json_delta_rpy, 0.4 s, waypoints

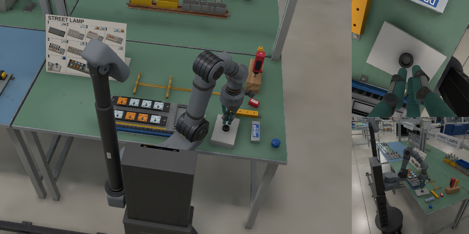R 384 -227 108, 0 -1 -100, -44 -90 0, 12. Base. Camera -782 -119 1453, 65 7 -76, 15 -99 3

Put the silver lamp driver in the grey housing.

{"arm": {"position": {"x": 6.5, "y": -30.2, "z": 4.5}, "rotation": {"roll": -0.1, "pitch": 0.0, "yaw": 16.8}, "grip": 0.41}, "base": {"forward": 0.0, "left": -0.3, "turn_left": 0.0}}
